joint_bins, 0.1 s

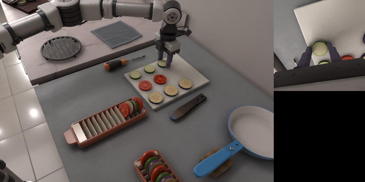R joints 1 93 92 57 86 89 -36, 822 -329 30, 1 0 -100, -37 -93 0, 45. Torso joints 633. Base. Camera 186 -634 593, 55 38 -74, 60 -80 3

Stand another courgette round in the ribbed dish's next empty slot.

125 131 128 135 129 127 124 102 128 128 128 128
